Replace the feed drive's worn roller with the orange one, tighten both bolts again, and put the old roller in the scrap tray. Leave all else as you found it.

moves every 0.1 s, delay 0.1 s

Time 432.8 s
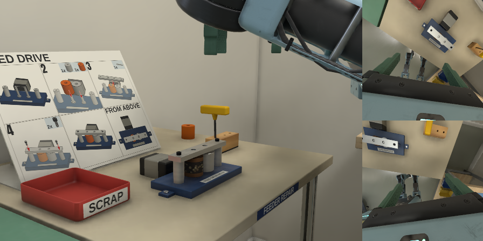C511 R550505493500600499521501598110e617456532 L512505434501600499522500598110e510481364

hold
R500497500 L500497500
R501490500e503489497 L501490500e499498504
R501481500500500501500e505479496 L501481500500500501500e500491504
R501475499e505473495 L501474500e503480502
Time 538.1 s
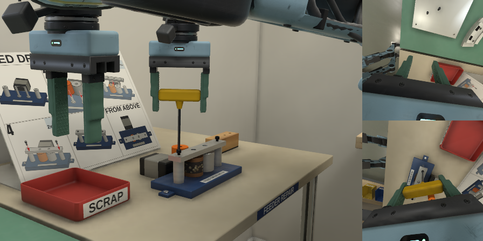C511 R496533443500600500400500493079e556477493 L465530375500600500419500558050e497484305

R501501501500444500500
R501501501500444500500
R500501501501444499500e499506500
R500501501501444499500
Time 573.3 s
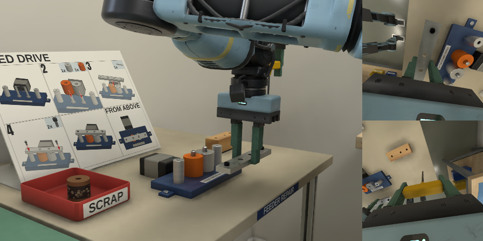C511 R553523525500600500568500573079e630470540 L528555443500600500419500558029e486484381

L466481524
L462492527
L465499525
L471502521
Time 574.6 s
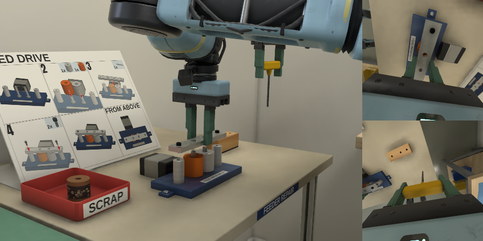C511 R553523525500600500568500573079e630470540 L507552458500600500419500558029e487485385

L500506500
L500506500
L500504500
hold
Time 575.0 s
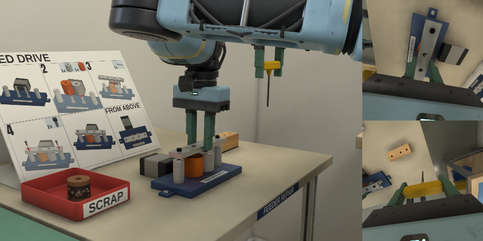C511 R553523525500600500568500573079e630470540 L507555459500600500418500558029e487486385

L501501500
hold
hold
L500502499
L500504499
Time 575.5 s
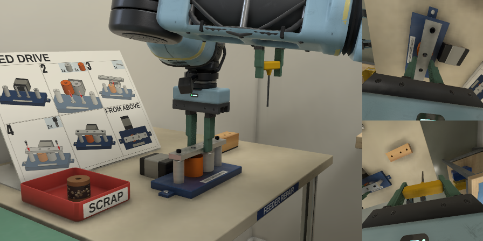C511 R553523525500600500568500573079e630470540 L507556459500600500418500558029e487487385

hold
L501501500
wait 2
L501501500500500500521
hold
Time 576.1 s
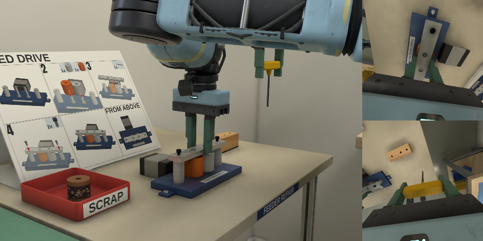C511 R553523525500600500568500573079e630470540 L507556458500600500418500558029e487487385

hold
hold
hold
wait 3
R491501488500481500500 L500487499e500489497
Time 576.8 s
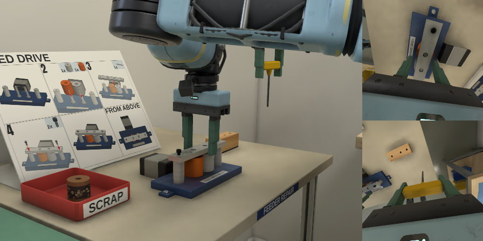C511 R553523525500600500568500573079e630470540 L507557459500600500419500558050e487487385

R482502475500463500500 L498474496
R477502468501454500500 L490470482
R475502467500452501500e468496495 L483476467
R475502466500450500500e467494493 L479483457
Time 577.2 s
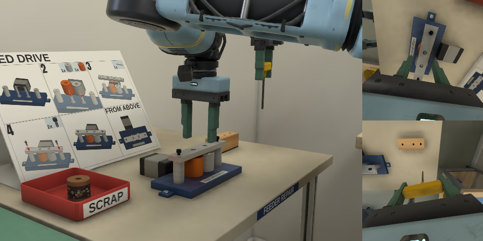C511 R547524517500600500530500595079e622470540 L505548456500600500419500558050e486482381

R476502466500450500500e466497492 L477488454
R476503466500450500500e466499491 L476491453
R475502467500451500500 L476491453
R475501467500451501500 L477490453
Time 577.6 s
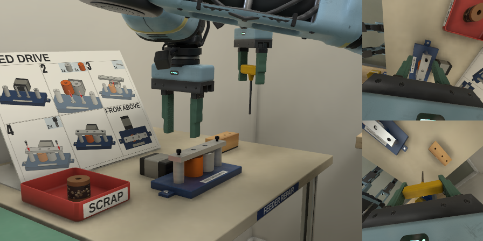C511 R537525502501600500458500591079e607468536 L496542436500600500418500558050e482479360

R476503467500450500500e467503487 L477491452
R476503467500450500500e466502484 L477490452e506498451
R476502467500450500500e465504482 L477490453
R476501467500450501500e468505482 L476490453
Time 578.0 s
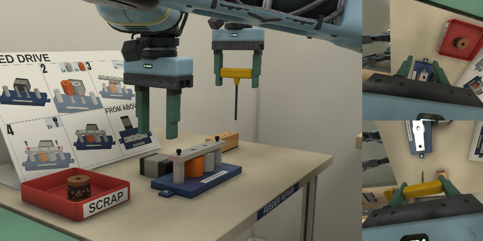C511 R527526488501600500408501538079e592469530 L486538416500600500419500558050e483479338

R476503467500450501500e468506480 L476492453
R475503467500450501500e468505477 L476491453
R475503467500450500500 L477490453
R476502467500450500500 L478490455
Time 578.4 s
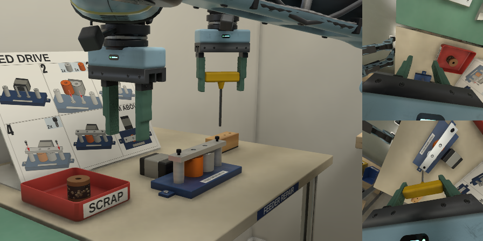C511 R516527473500600500406500466079e578472521 L476534396500600500419500558050e489480319

R476502467500450501500e472508473 L479492458
R476502467500450501500e474506471 L483494465
R476503467500450501500e474505468 L487495474
R476503467500451500500e476508467 L493497486
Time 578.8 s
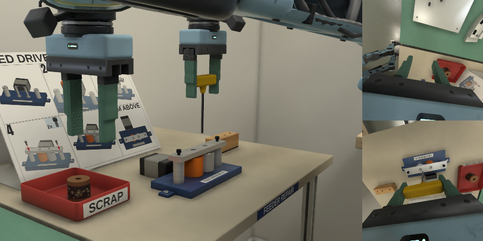C511 R506528458500600500454500411079e565475509 L467530378500600500419500558050e496483306

R477502469500453500500e479507467
R482506476500463501500e484507474 L500500500
R488509485500476501500e491506484
R495506493500488501500
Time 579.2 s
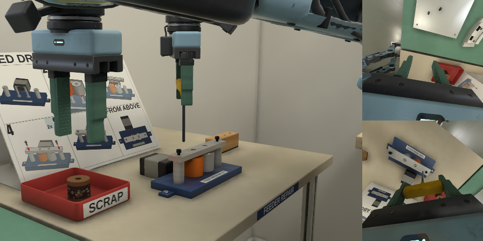C511 R497529445500600500518500402079e557478495 L466530374500600500419500558050e497484304

hold
R500501500500500500500
hold
R500500500
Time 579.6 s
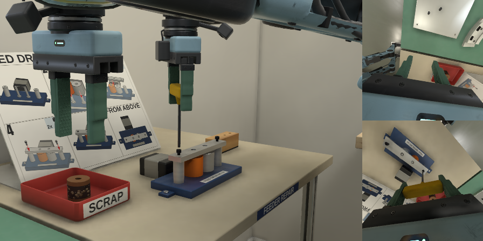C511 R496531444500600500528500404079e555479493 L466530374500600500419500558050e497484304

hold
hold
R500501499
R500502499
R500503499
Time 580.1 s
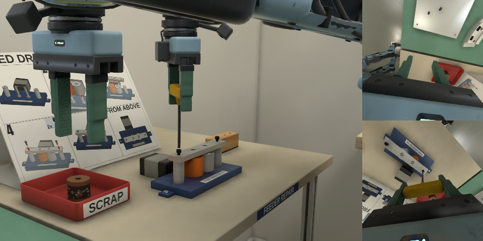C511 R496531443500600500528500404079e555479493 L466530374500600500419500558050e497484304

R500502500
R500503500
R500504500
hold
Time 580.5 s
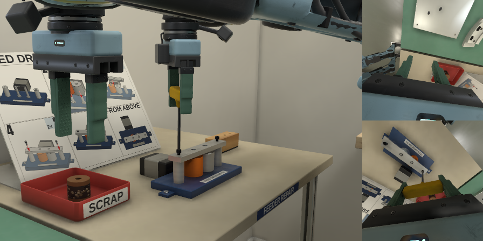C511 R496533443500600500528500404079e555480493 L466530374500600500419500558050e497484304

hold
hold
R500501500500523500500
R501501500500545500500e500498500
R501501500500554500500
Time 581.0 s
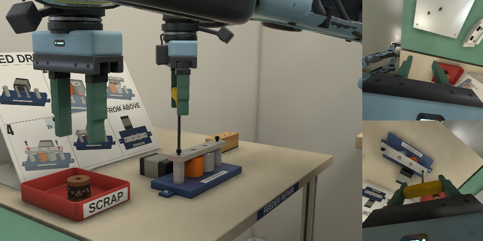C511 R496533443500600500506500400079e555480493 L466530374500600500419500558050e497484304

R500501499500555500500e500495498
R500501499500556499500
R500501499500556499500e501494498
R501501499500555500500
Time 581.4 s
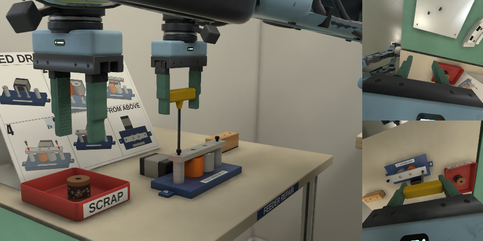C511 R496533443500600500431500427079e555478493 L466530374500600500419500558050e497484304

R501501499500555500500e501494499
R500501499499555500500
R500501499499555499500e500495497
R500501499499555499500
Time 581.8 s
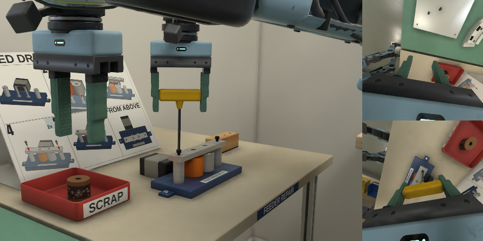C511 R496533443499600500400499500079e556476493 L466530374500600500419500558050e497484304

R500501499499555499500e501491497
R500501499499555500500
R500501498500556500500
R500501499500556499500e501494497
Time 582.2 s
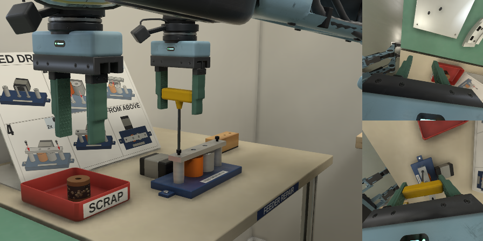C511 R495533443499600500432499573079e556472492 L466530374500600500419500558050e497484304

R500501499499555499500
R500501499499555500500e500492499
R500501499499555500500
R500501499499555500500e502492497
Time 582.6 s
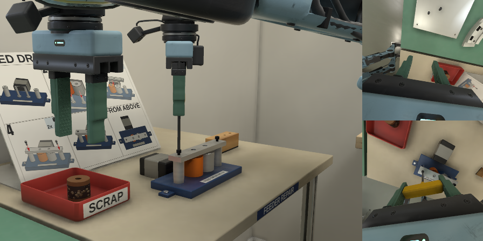C511 R495533443500600501507499600079e557469490 L466530374500600500419500558050e497484304

R500501499499555500500
R500501499499555500500e502492497
R500501499499555500500
R500501499499555500500e503489495
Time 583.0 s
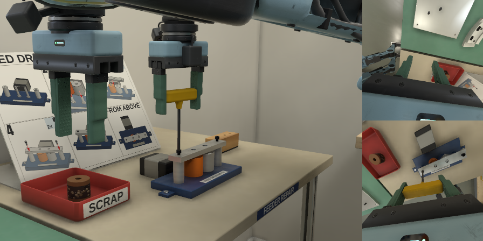C511 R495533443500600501578499563079e557466488 L466530374500600500419500558050e497484304

R500501499499555500500
R500501499499556500500e502490494
R500501499499552500500
R500501499499532500500
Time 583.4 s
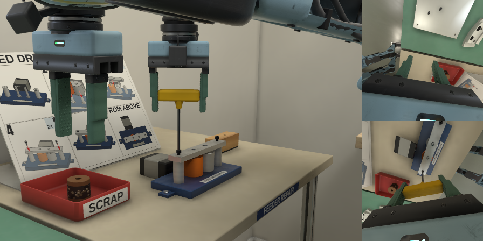C511 R495533443500600500599500486079e558461486 L466530374500600500419500558050e497484304

R500501499499512500500
hold
hold
R500497499
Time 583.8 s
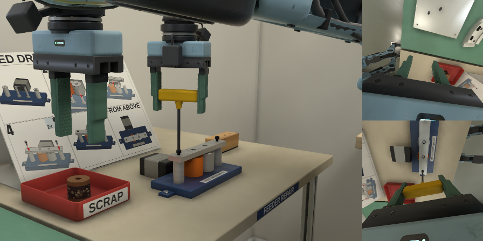C511 R495533443500600500594500467079e558460485 L466530374500600500419500558050e497484304

R500493499500495500500
R500493499500476500500e501500502
R500497500500456500500e499506505
R500500500500447500500
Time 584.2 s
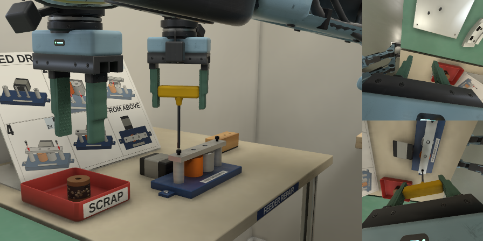C511 R495531443500600500600500490079e559460485 L466530374500600500419500558050e497484304

R499500501500445500500e498510506
R500500500500444500500
R500499499500444500500
R500500499500445500500e498508503
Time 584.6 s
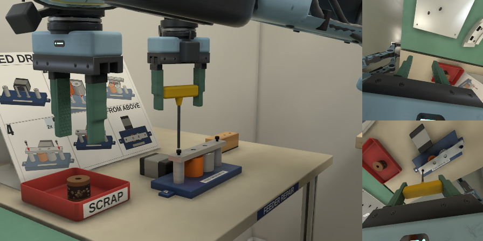C511 R495531443500600500575500566079e558464488 L466530374500600500419500558050e497484304

R500500500500445500500
R500500500500444500500
R500501501501444500500e498509503
R500500501501445500500
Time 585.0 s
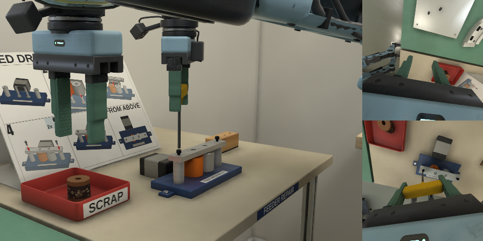C511 R495531443500600500502500600079e557469490 L466530374500600500419500558050e497484304

R501500500500445500500e499507503
R501501500500444500500
R500500500500444500500e499507502
R500500500500444500500
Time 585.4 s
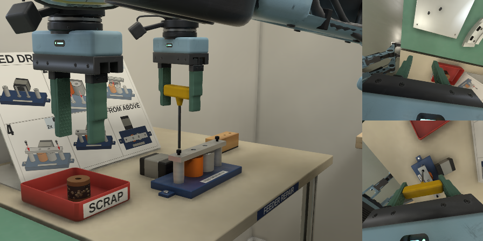C511 R496532443500600500428500570079e556472491 L466530374500600500419500558050e497484304

R500500500500444500500e499505501
R501501500500444500500
R501499500500445500500
R500500500500445500500e501503502
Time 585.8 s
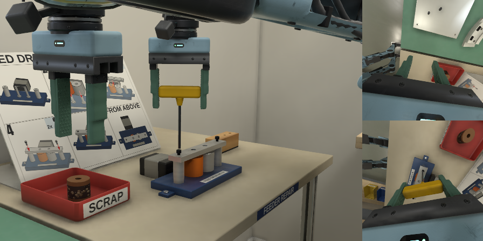C511 R496531443500600500400500495079e556475492 L466530374500600500419500558050e497483304

R500501501500444500500
R500500501500444501500
R500500501500444501500e500505503
R500500501500444500500
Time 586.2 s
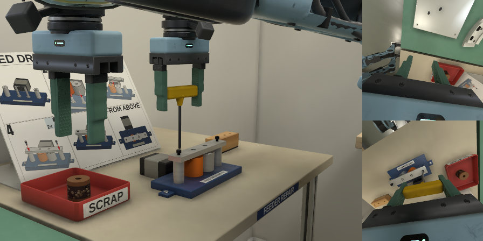C511 R496532443500600500436500423079e556478493 L466530374500600500419500558050e497484304

R500500500501445500500
R499500500500445500500e499502499
R499500500500448500500
R500499500500467500500
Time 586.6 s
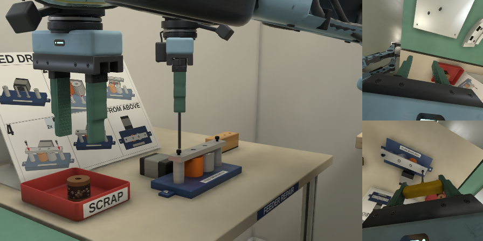C511 R495532443500600500512500401079e555479493 L466530374500600500419500558050e497484304

R501500500500487500500
R500500500
hold
hold
hold
